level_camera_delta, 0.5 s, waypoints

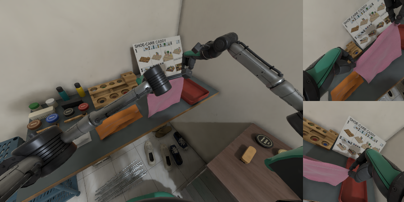R 167 294 530, -17 98 11, -42 -18 89, 0, tips 15 30 124, 18 43 123, 6 45 63, -10 43 56, -22 42 51. L 2 327 395, 2 97 25, 32 23 -92, 0, tips 16 -55 122, 15 -69 125, 6 -46 65, -10 -43 56, -22 -42 51. Base. Head -12 42. Camera 515, 1 70 72, 100 -1 0

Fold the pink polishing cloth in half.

R481524530502500501500t501520494i503484492m500500500r500500500l501500501 L482522529497497499500t502488494i502516496m500501498r500500500l501501501 B500500500 E500500
